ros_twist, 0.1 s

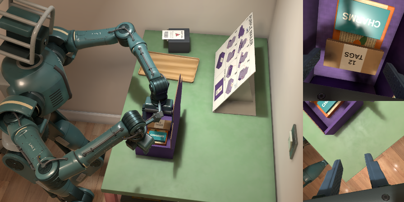R 500 -241 209, 2 27 -96, 85 -50 -13, 39. L 526 23 56, -1 -1 -100, -100 2 1, 110. Base. Camera 713 -1127 1391, -13 68 -72, 99 15 -3

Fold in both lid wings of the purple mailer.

right_twist: {linear: {x: 0.000, y: 0.000, z: 0.000}, angular: {x: 0.00, y: 0.00, z: 0.00}}
right_gripper: {position: 0.039}
left_twist: {linear: {x: -0.032, y: 0.007, z: 0.171}, angular: {x: 0.00, y: 0.00, z: 0.00}}
left_gripper: {position: 0.110}
cmd_vel: {linear: {x: 0.000, y: 0.000}, angular: {z: 0.00}}
